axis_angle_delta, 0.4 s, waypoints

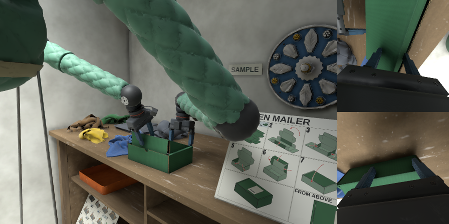R 730 -338 62, -12 6 -99, -46 -89 0, 100. L 641 -205 112, 37 -19 -91, -81 42 -41, 58. Base. Camera -294 -523 379, 96 23 -15, 23 -97 1

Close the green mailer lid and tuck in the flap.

right position: -0.1 0.0 0.0; rotation: 0.20 0.55 0.81 0.4
left position: -1.1 0.7 -1.7; rotation: 0.46 0.89 0.00 9.1; gripper: 7.2
base: 0.0 0.0 0.0
